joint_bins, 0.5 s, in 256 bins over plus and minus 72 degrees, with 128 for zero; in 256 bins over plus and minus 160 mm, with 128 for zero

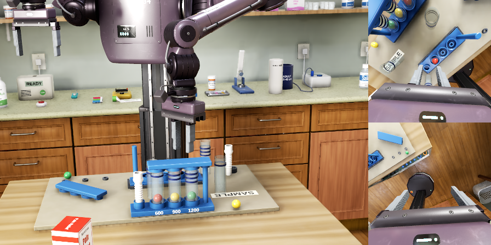R joints -21 139 43 123 -69 42 160, 393 -207 337, 0 0 -100, 0 -100 0, 110. L joints 105 47 -120 100 -68 6 114, 489 246 112, 2 -1 -100, -46 -89 0, 34. Torso joints 791. Base. Camera 1679 588 498, -93 -26 -25, -27 96 -2

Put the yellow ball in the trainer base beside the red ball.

128 128 128 128 128 128 128 255 135 135 119 101 131 143 63 79 129 128 128 128
